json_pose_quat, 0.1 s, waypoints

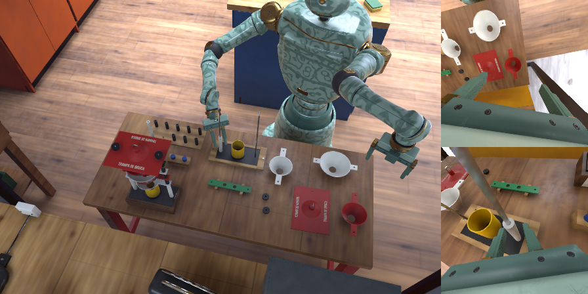R 632 -137 74, 42 59 -68, 81 -58 0, 36. L 523 483 349, 0 0 -100, 0 100 0, 110. Base. Camera 1328 453 1365, -43 -37 -82, -61 79 -3
{"right": {"position": [0.632, -0.137, 0.074], "rotation": [0.182, -0.816, -0.419, -0.354], "gripper": 0.036}, "left": {"position": [0.523, 0.483, 0.349], "rotation": [0.002, 0.000, 1.000, 0.000], "gripper": 0.110}, "base": [0.000, 0.000, 0.000]}

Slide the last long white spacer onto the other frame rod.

{"right": {"position": [0.615, -0.170, 0.095], "rotation": [0.181, -0.816, -0.418, -0.355]}, "left": {"position": [0.522, 0.483, 0.349], "rotation": [0.000, 0.000, 1.000, 0.000]}}
